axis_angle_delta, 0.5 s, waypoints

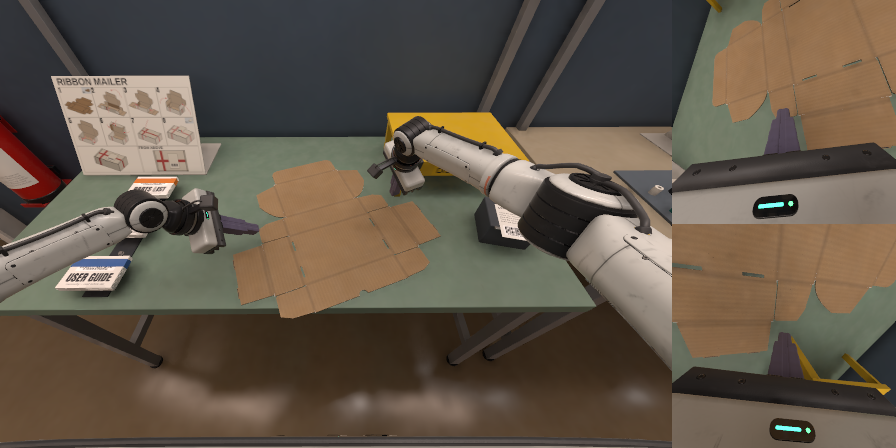R 716 -175 56, 38 -7 -92, 88 34 34, 0. L 567 215 59, 47 -44 -77, -88 -34 -34, 0. Base. Head 0 50. Camera 147 0 578, 64 0 -76, 0 -100 0

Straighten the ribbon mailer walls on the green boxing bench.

right position: 0.2 0.1 -1.8; rotation: -0.30 -0.95 -0.08 0.4; gripper: 0.0
left position: 0.0 0.0 -1.7; rotation: 0.74 0.57 0.36 0.1; gripper: 0.0
base: 0.0 0.0 0.0
head: -0.1 0.0
